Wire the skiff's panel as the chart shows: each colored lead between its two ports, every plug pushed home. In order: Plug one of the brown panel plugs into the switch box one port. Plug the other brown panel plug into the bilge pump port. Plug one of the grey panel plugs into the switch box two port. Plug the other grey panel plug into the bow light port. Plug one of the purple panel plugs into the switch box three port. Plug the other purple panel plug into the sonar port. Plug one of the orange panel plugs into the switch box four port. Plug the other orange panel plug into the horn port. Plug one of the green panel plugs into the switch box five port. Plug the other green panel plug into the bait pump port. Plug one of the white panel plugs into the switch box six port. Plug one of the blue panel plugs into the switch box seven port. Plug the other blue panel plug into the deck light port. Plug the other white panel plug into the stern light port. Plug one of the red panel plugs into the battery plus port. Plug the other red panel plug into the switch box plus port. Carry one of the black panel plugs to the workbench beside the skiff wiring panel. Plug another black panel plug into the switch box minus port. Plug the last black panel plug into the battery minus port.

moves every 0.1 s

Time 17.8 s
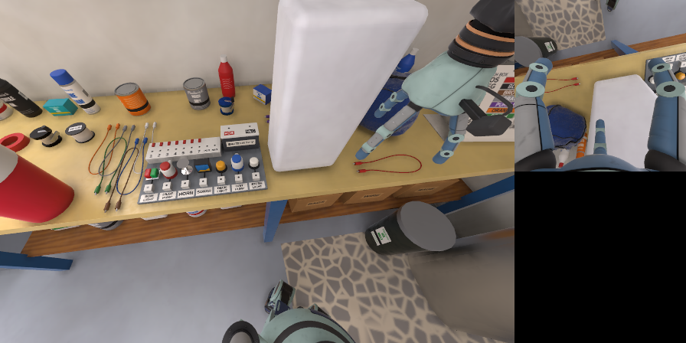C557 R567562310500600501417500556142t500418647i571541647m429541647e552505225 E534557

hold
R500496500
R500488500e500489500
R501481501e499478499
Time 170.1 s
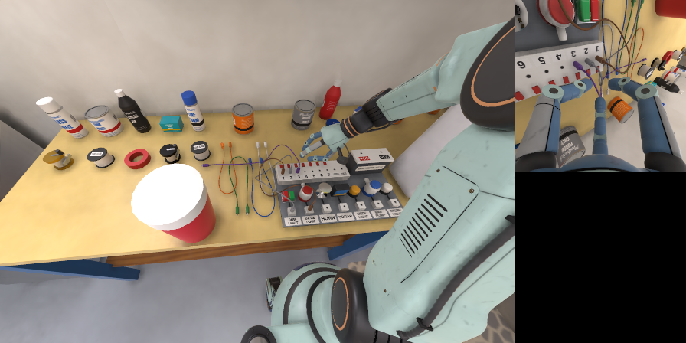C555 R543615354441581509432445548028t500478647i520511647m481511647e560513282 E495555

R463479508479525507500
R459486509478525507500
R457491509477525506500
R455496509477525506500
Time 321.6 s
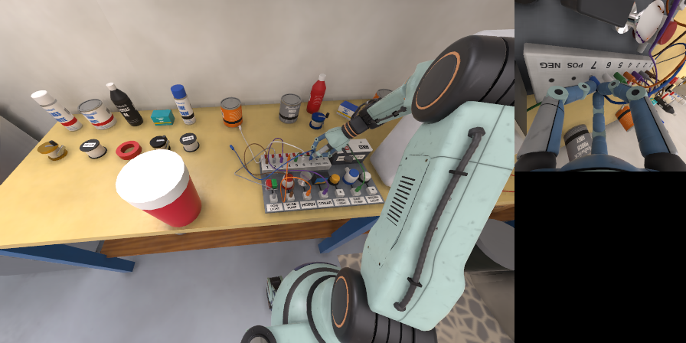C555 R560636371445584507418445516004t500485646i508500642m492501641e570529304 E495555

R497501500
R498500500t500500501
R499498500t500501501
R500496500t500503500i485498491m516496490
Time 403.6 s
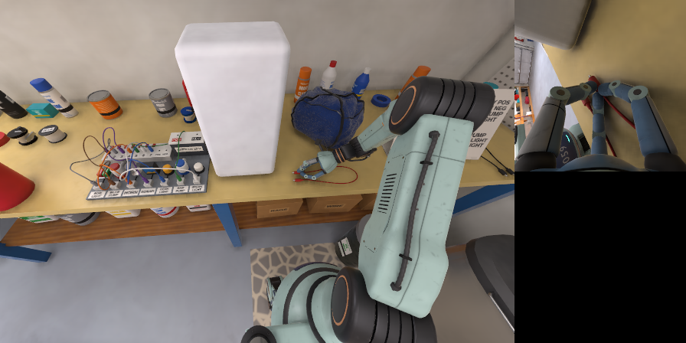C555 R549656361421562496561579504004t500486647i508501640m492501641e578547317 E495555

R500500500t500497500
R500497500t500496500
R500493500
R501488500t500500499
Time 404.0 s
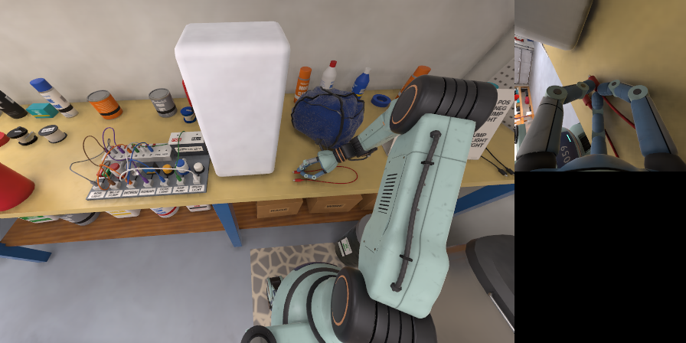C555 R549654361421562496562579504006t500482647i508500640m492500640e578545316 E495555

R502482500501500499500t500503499m515498491
R502474500502501498500
R503466500503502498500
R504458500505502498500
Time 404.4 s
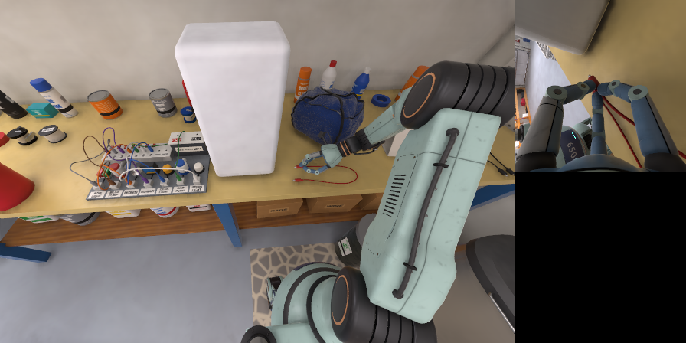C555 R551644361423564500564577505006t500483646i508500640m492500640e576537310 E495555

R505450501506503497500
R506444500507504496500
R507440500508505495500
R507437500508506495500
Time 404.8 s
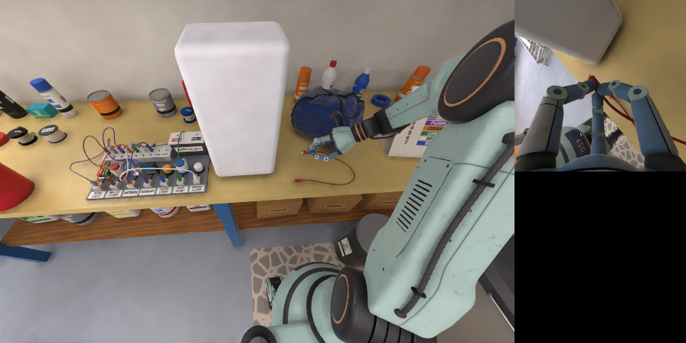C555 R553619361427568512569572509006t500483646i508500640m492500640e570521294 E495555

R508435501509506495500
R508433501510506495500
R508433501511506495500
R508434501511506494500
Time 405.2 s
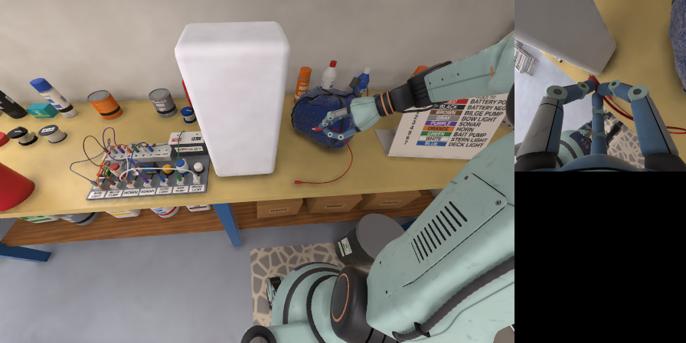C555 R557591362435570529575565512006t500483646i508500640m492500640e562510274 E495555

R508433501511507494500
R507434500512507495500
R508435501512506495500t500502500
R508433501512506495500t500504500
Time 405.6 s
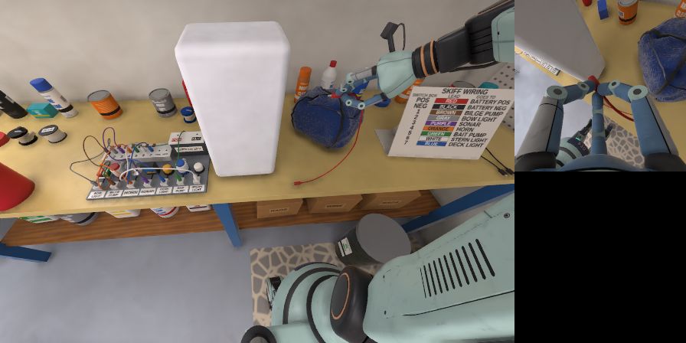C555 R561561363445569547582555515006t500483647i508500640m492500640e555505257 E495555

R508434501512507495500t500506500
R508435501513507495500t500507499
R508434501513506495500t500508498
R507434501512506496500t500507497
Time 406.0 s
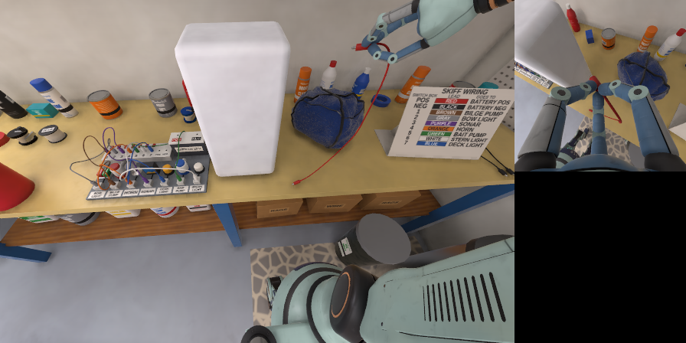C555 R565532363456563564588545516004t500485648i508501640m492501641e549504248 E495555

R508434502512506496500
R508435502513506496500
R507435501513506496500
R502439499512505497500
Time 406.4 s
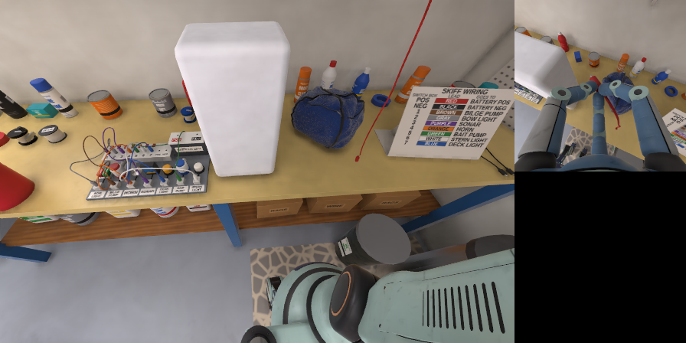C555 R568503364466552578592537515004t500486647i508502640m492501641e548504246 E495555

R497444496511503498500
R489449492510502499500
R481454488509500500500
R471462483507498502500
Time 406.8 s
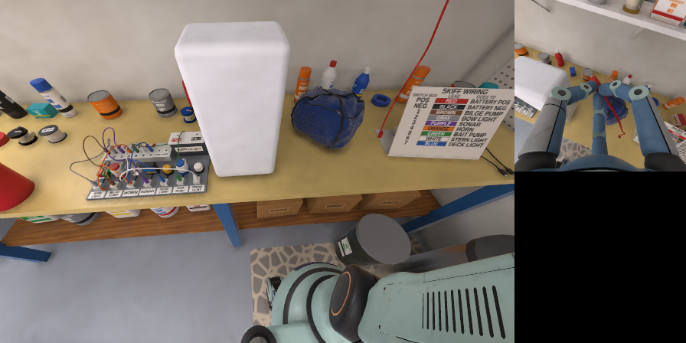C555 R564480360469541586593532518004t500486647i508502640m492501641e547503244 E495555

R463468479506496503500
R454475474504493504500
R446480470502490505500
R441484467501487506500
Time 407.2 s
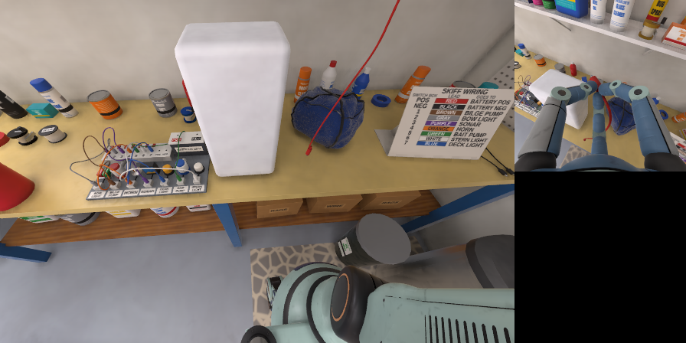C555 R544468349459534585589536528004t500486647i508502640m492501641e544504236 E495555

R438487465500485507500
R437488465499483507500
R436488466498481507500
R437488466498479507500
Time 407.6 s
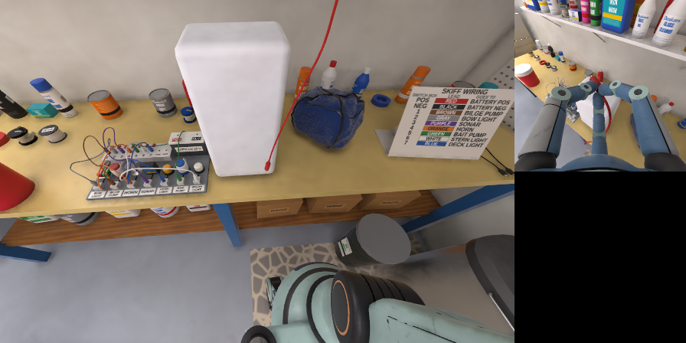C555 R516462334438529572576545547004t500486647i508502640m492501641e547505228 E495555

R438488467498478507500
R440489468497477506500
R443490471497478505500
R450491476498480504500
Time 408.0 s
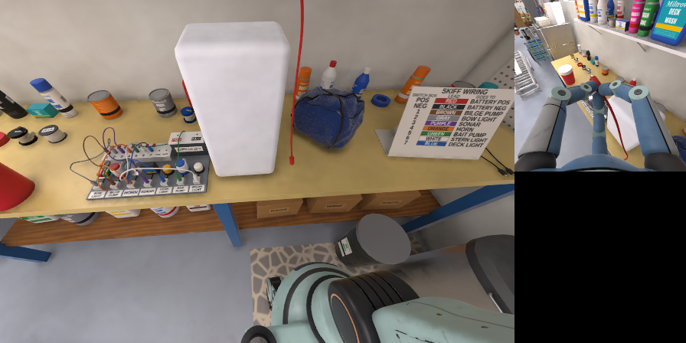C555 R490457319416525548554552566004t500486647i508502640m492501641e554504231 E495555

R458492479499482504500
R465494483499485503500
R472496487499489502500
R481497492500492501500
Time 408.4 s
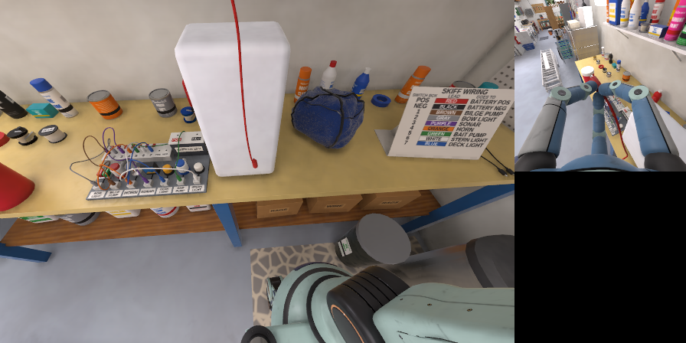C555 R474454311407522529537555575004t500486647i508502640m492501641e556504238 E495555

R489498495500494501500
R495500498
hold
hold
